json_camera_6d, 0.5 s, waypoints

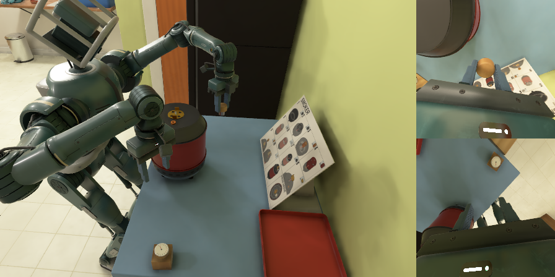R -139 84 689, -3 78 63, -69 44 -57, 58. L 53 -122 991, -2 78 63, 73 -41 54, 36. Base. Camera 803, 2 -78 -62
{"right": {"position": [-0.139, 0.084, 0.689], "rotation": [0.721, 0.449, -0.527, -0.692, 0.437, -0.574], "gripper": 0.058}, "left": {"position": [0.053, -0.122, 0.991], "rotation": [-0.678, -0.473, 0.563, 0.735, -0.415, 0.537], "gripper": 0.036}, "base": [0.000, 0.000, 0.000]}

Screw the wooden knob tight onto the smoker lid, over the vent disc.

{"right": {"position": [-0.139, 0.084, 0.689], "rotation": [0.721, 0.449, -0.528, -0.692, 0.438, -0.574], "gripper": 0.058}, "left": {"position": [-0.085, -0.162, 0.913], "rotation": [-0.941, -0.232, 0.245, 0.336, -0.583, 0.740], "gripper": 0.000}, "base": [0.000, 0.000, 0.000]}
